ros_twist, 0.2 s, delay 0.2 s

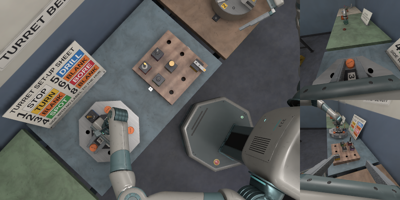R 462 -387 286, 47 67 -57, 82 -57 0, 128. L 700 428 103, 16 77 -62, 98 -20 1, 34. Camera 555 159 1221, 3 -6 -100, -86 -51 1

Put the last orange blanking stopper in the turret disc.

right_twist: {linear: {x: -0.002, y: 0.000, z: 0.001}, angular: {x: 0.00, y: 0.00, z: 0.00}}
right_gripper: {position: 0.128}
left_twist: {linear: {x: -0.005, y: -0.001, z: 0.053}, angular: {x: 0.00, y: 0.00, z: 0.00}}
left_gripper: {position: 0.000}
